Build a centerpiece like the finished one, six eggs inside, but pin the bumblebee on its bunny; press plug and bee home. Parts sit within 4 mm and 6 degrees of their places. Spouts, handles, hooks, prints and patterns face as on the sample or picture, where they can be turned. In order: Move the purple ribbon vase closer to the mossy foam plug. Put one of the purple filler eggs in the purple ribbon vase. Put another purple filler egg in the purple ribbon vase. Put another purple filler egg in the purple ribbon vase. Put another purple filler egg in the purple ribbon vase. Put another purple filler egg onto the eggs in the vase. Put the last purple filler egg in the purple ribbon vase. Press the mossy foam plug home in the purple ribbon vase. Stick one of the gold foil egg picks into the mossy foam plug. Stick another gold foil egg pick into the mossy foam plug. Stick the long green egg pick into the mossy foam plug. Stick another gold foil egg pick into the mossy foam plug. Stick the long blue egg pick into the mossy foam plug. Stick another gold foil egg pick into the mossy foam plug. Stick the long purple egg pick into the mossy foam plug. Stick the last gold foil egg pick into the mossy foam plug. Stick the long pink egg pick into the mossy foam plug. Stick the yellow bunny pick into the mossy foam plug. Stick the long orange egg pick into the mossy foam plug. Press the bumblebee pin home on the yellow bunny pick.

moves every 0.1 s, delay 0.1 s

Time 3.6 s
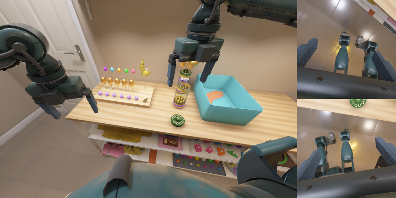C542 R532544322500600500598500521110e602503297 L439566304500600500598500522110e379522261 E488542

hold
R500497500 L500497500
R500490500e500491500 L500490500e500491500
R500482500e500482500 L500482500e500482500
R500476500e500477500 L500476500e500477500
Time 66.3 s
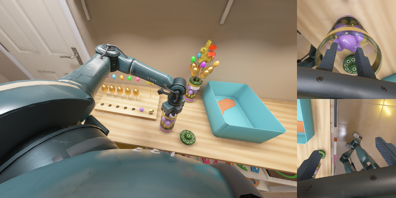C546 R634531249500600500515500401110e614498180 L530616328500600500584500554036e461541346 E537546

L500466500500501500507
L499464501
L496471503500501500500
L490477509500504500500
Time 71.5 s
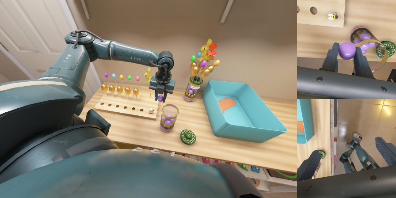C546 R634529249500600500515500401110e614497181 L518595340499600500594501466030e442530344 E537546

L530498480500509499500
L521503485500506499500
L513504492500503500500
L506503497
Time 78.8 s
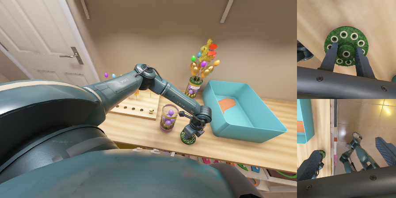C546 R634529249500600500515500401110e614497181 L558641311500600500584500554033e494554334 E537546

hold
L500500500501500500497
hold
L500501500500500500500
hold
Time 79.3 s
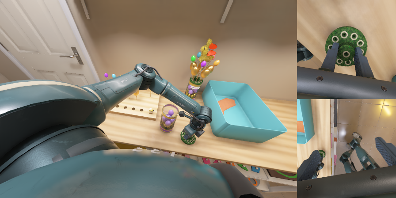C546 R634530249500600500515500401110e614497180 L558640311500600500584500554031e494554334 E537546

L500500500
L500496500500500500497
L500490501
L501481503
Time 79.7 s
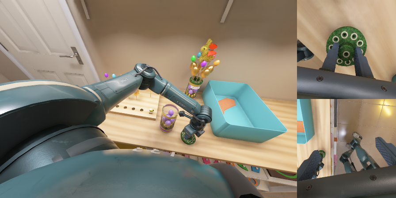C546 R634530249500600500515500401110e614497180 L558639311500600500584500554030e494554335 E537546

L501474506500501500500
L502467512500502500500
L503461517500503500500
L505457520500503500497
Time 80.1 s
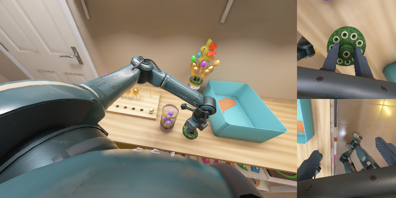C546 R634530249500600500515500401110e614497180 L559627315500600500585500552029e492548337 E537546

L505456522500504500500
L504457523500505500500
L501457524500505500500
L496458523500505501500
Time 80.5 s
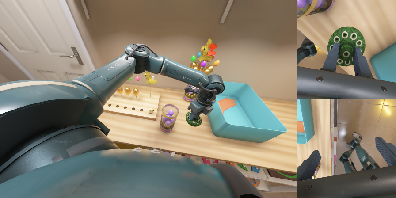C546 R634530249500600500515500401110e614497180 L560608324500600500589499546028e489538339 E537546

L490459522500505501500
L485464516500504500500
L483471511500502500497
L486482505500501500500
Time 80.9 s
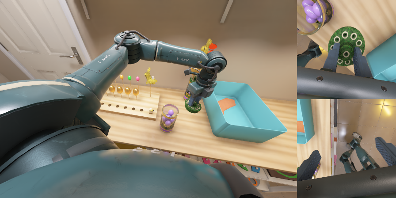C546 R634530249500600500515500401110e614497180 L555591333500600500591500541028e483530341 E537546

L490490502
L495497500
L498499500
hold
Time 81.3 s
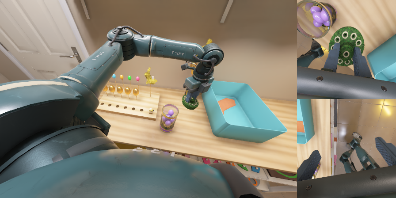C546 R634530249500600500515500401110e614497180 L552588334500600501592500540026e478527343 E537546

hold
L496501499501500501492
L489502498502500501500
L479504496504501502500
L470505495506500502500e481493503
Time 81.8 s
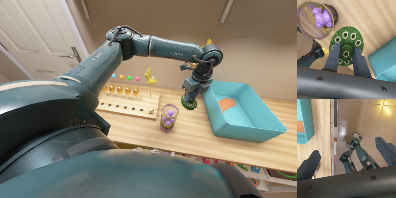C546 R634530249500600500515500401110e614497180 L549588333499600502592500540025e476527343 E537546

L465506494507500503500
L465506494507500503492
L470507495506500503500
L478509497504500502492
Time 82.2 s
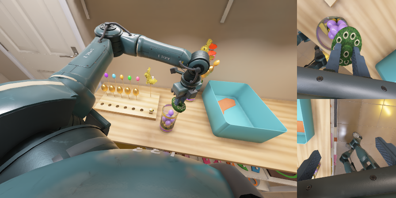C546 R634529249500600500515500401110e614497181 L536590331496599512592499540022e467525344 E537546

L488509498502500501500
L496509499
L499506500
hold
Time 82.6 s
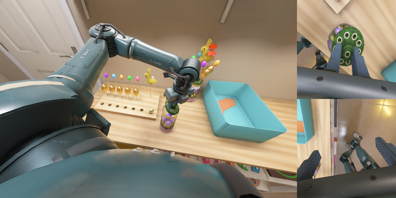C546 R634529249500600500515500401110e614497180 L529594330494599516592499540021e463526345 E537546

L501501499500500500492
L502501498500500500492
L502500497500500500492
L502500497500500500492
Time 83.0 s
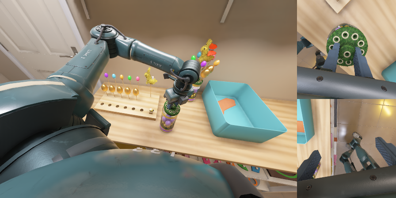C546 R634529249500600500515500401110e614497180 L530595329494599516592499540029e464526345 E537546

L501500497
L501501498499500499492
L500502499497500499500
L500503500496500498500
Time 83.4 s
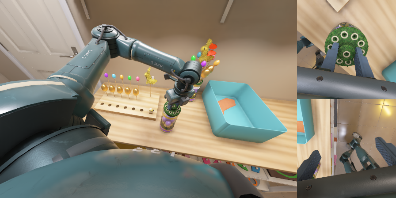C546 R634529249500600500515500401110e614497180 L530595328494599516592499540032e464526345 E537546

L500503501495500497500
L499502502493500497500
L499502502493500497500
L499502503494500498500
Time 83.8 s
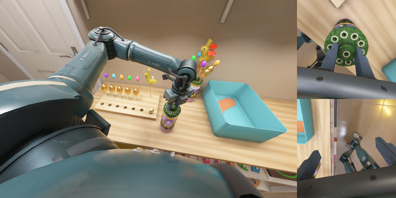C546 R634529249500600500515500401110e614497180 L530596329498600508592499540033e461528345 E537546

L499503503495500498500
L499503502
L499504502499500499500
L499506501499500500500
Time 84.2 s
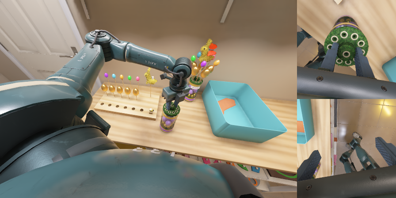C546 R634529249500600500515500401110e614497180 L529597330501600501592499540033e457530345 E537546

L500507501
L500506500
L500504500
hold
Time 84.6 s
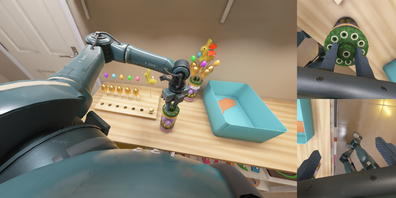C546 R634529249500600500515500401110e614497180 L529600330501600500592499540033e457531346 E537546

hold
L500506500
L500509500
L500514500
L500519500
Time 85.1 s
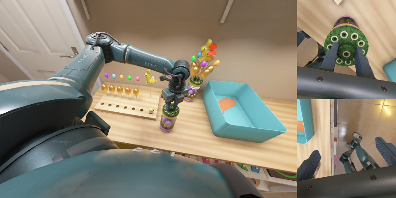C546 R634529249500600500515500401110e614497181 L529600330501600500592499540033e457532346 E537546

L500522500
L500524500
L500525500
hold
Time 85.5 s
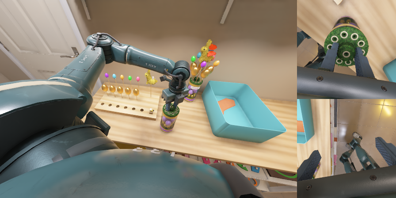C546 R634530249500600500515500401110e614497181 L530600331500600500592499540033e458532347 E537546

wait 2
L500521500
L500517500
L500510500
L500503500
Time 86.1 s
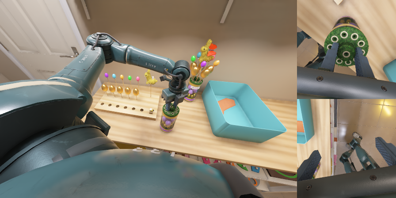C546 R634529249500600500515500401110e614497181 L529600331500600500592500540033e458532346 E537546

L500498500e498496500
L501495500e499494500
L501494499e499496500
Le499498500
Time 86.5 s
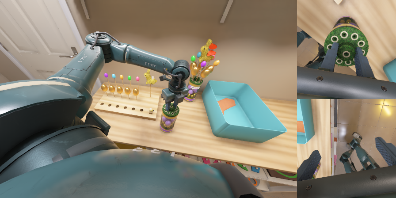C546 R634530249500600500515500401110e614497180 L529600330500600500592500540033e457531345 E537546

hold
hold
L500501500
L500503500
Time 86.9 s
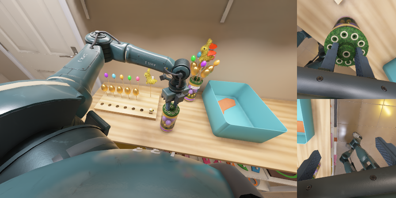C546 R634529249500600500515500401110e614497180 L529599330501600500592500540033e457531345 E537546

L500503500
L500500500500500500513
hold
hold
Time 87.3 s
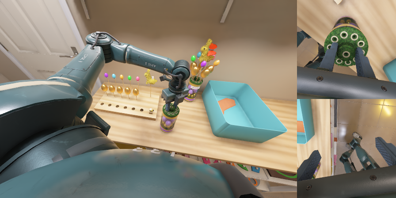C546 R634529249500600500515500401110e614497180 L529600330501600500592500540040e457531345 E537546

hold
hold
L500501500
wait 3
L500494500
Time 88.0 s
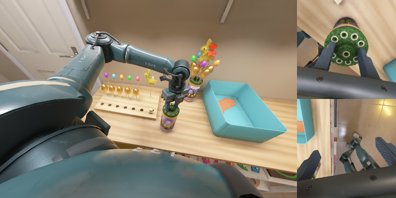C546 R634529249500600500515500401110e614497180 L529600330501600500592500540046e457531345 E537546

L500488500500500500512
L499481501
L497477503
L489477511501499501500
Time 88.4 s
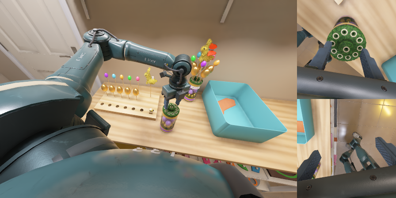C546 R634529249500600500515500401110e614497180 L529594330501600500592499540058e456529345 E537546

L481479519502498501500
L471486528502497501500e469493496
L464493534502497501500
L460503536502497502500
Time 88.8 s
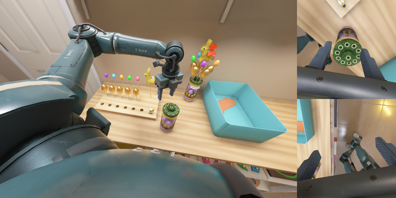C546 R634530249500600500515500401110e614497181 L519586340499600503590499543058e447526344 E537546

L460511537502498502500
L461517536502498502500
L462521535503497502500
L463524535503497502500
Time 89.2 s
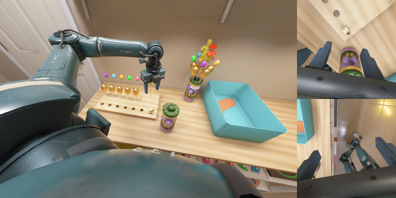C546 R634530249500600500515500401110e614497180 L502591355497600505589500546058e432529341 E537546

L465526535503497502500e480508492
L467526536503497501500e487505494
L468525537503497501500
L472523535503498501500
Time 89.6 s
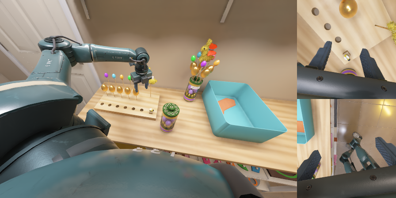C546 R634529249500600500515500401110e614497180 L487602371495599509587500550058e423533337 E537546

L477520530502498501500
L484515521502498501500
L491510512
L496505505
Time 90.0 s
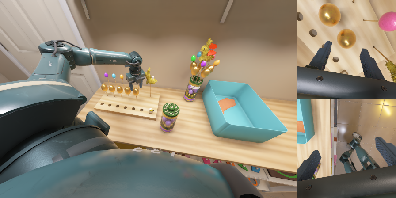C546 R634529249500600500515500401110e614497180 L478610382493599512585500552058e422535337 E537546

hold
L500500500
hold
L500501500
L500506500
L500512501
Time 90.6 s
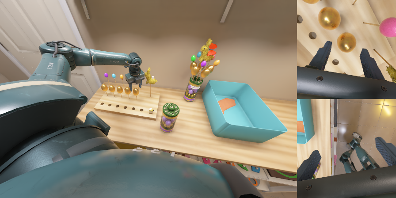C546 R634529249500600500515500401110e614497181 L478611383493599512585500553058e422536337 E537546

L499520502
L498524503
L498521503
L499515502
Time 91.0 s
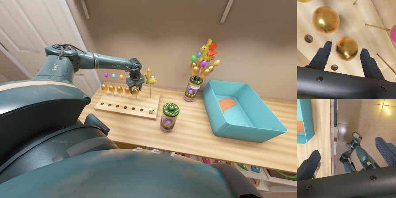C546 R634529249500600500515500401110e614497181 L477620384493599512585500553058e423538338 E537546

L500508501
hold
hold
L499500500500500500483
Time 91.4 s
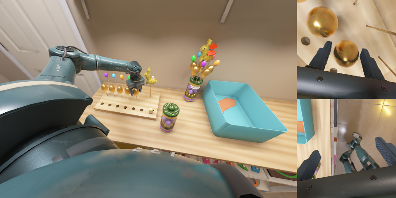C546 R634529249500600500515500401110e614497181 L477623384493599512585500553058e425539338 E537546

hold
L500500500
hold
hold
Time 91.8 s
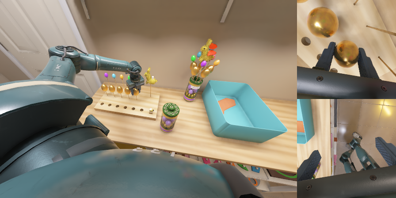C546 R634529249500600500515500401110e614497181 L477623384493599512585500553044e424539338 E537546

hold
L500500500500500500496
L500497500
L500492500
L500484500
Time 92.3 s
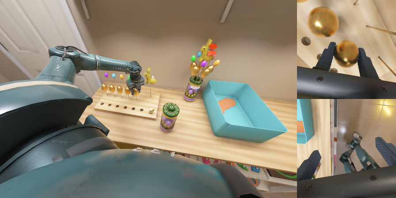C546 R634529249500600500515500401110e614497181 L477622384493599512585500553043e424539338 E537546

L500476500
L503470497
L506467493498500499500
L511464487497500498500e497489498
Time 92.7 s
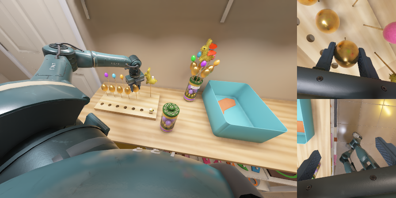C546 R634529249500600500515500401110e614497181 L477613384493599512585500552043e422537337 E537546

L517462481497500497500e499487499
L523462475496500496500
L527464472495500496500
L529466471495500496500
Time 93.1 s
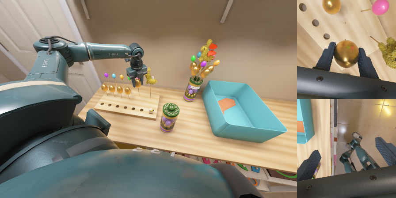C546 R634529249500600500515500401110e614497181 L484597376497600508585498552043e421532336 E537546

L531469470495500496500
L532472468496500496500
L534475467496500496500
L534478466496500497500e517488506
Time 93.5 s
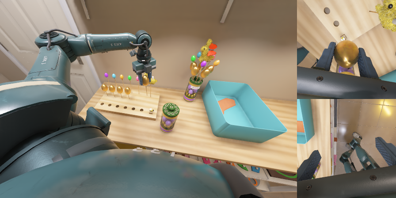C546 R634530249500600500515500401110e614497180 L497583363503600501585497552043e425529338 E537546

L534482465496500497500e520487506
L533486466497500497500
L530490470498500497500
L523494477498500498500
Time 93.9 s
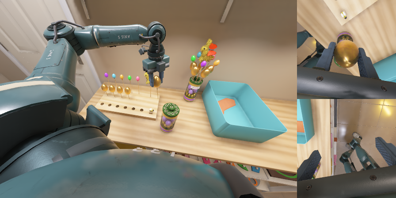C546 R634529249500600500515500401110e614497181 L512575348507600496585496553043e434524341 E537546

L515499484
L508501491499500499500
hold
hold
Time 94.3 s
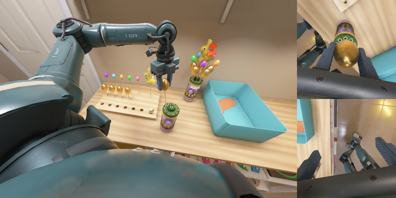C546 R634529249500600500515500401110e614497181 L519574341509599494585495553043e439523342 E537546

hold
L500501500
hold
L501504500
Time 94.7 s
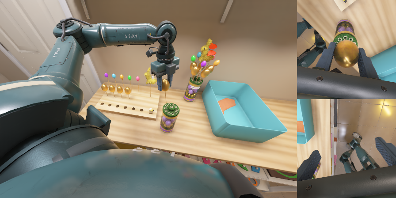C546 R634529249500600500515500401110e614497181 L519574340510599494585495553043e439523342 E537546

L502507499
L502509498500500499500
L502510498
L502513498
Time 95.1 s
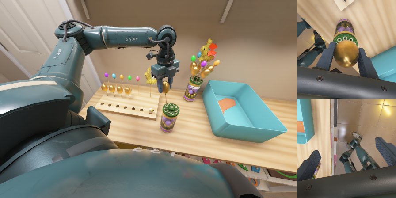C546 R634529249500600500515500401110e614497180 L520577340510599494585494553043e440524342 E537546

L502515497
L502515498
L502512498
L501507499
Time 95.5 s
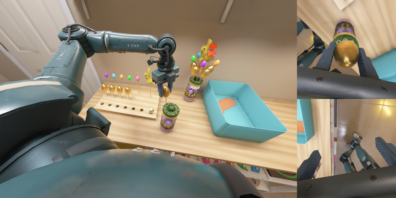C546 R634529249500600500515500401110e614497180 L521583339510599494585494553043e440526343 E537546

hold
hold
L500501500500500500510
L500501500500500500508
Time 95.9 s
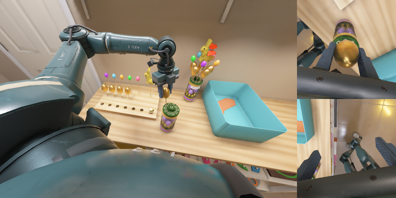C546 R634529249500600500515500401110e614497181 L521584339510599494585494553044e441527343 E537546

hold
hold
L500497500
L500492501
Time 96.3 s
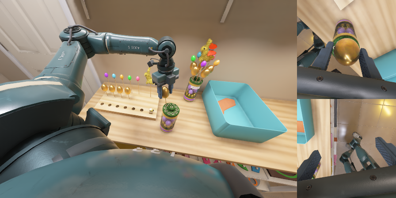C546 R634529249500600500515500401110e614497180 L521584339510599494585494553051e441527343 E537546

L499483501
L497474501e498486497
L496472502500500501507e497486497
L495477503500499501500
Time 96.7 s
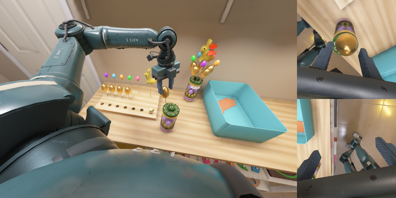C546 R634529249500600500515500401110e614497180 L520575339511599494585494553052e440524342 E537546

L490483508501499501500
L481486516502498502500
L472492522502497503500
L465499528502496504500
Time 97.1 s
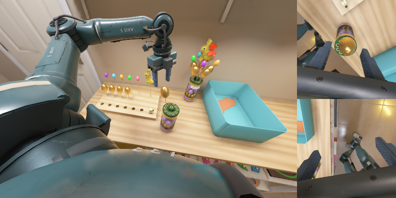C546 R634529249500600500515500401110e614497181 L514568344508600496584495555058e436521341 E537546

L462508530502496504500
L461517531502496504500
L463524530503497504500e476510491
L466529528503497503500e481509492
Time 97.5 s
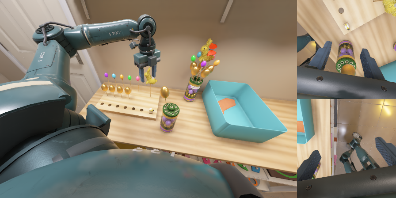C546 R634529249500600500515500401110e614497180 L498573357503600500580498559058e426525338 E537546

L467532527503497503500
L469534526503497504500
L470536525503496504500
L470536525503496503500
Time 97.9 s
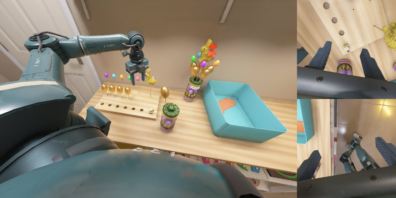C546 R634530249500600500515500401110e614497180 L484587368498600504578500563058e418530334 E537546

L469536525503497503500
L469534525504497503500
L471531524504497503500
L474527522503497503500
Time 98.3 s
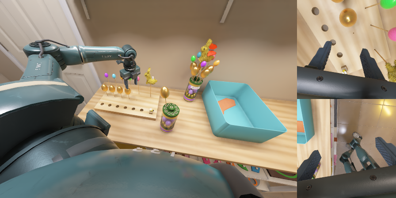C546 R634530249500600500515500401110e614497180 L471603379493599508574500567058e415535332 E537546

L480521517502498502500
L487514511
L493507505
L497503502
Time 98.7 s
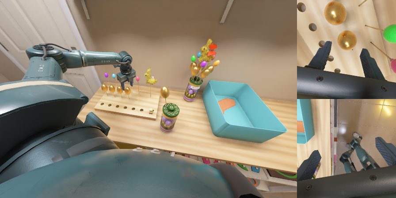C546 R634530249500600500515500401110e614497180 L463611386491599510573500569058e414537332 E537546

hold
hold
hold
L500505500
L500512501
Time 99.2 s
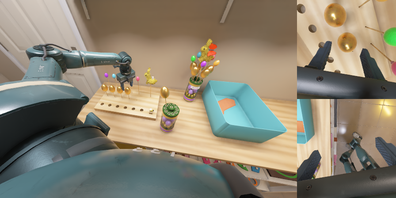C546 R634530249500600500515500401110e614497180 L463611386491599510573500569058e414537332 E537546

L499520503
L498524503e507503505
L498521503e506501504
L499515502
